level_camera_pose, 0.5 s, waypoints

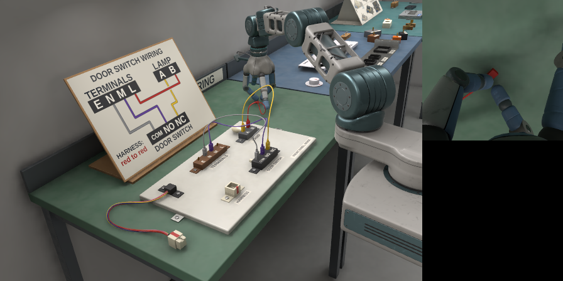R 133 577 1397, 0 100 0, 100 0 9, 3, tips 0 -12 155, 121 0 141, 0 10 155, -121 0 141. Base. Camera 601, -4 47 88, 100 8 0
R533644599500600500600500509003t500500500i500500500m500500500r500500500 B500500500

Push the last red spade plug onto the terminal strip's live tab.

R531645599500600500600500509009t500498503i503500497m500504502r497500497
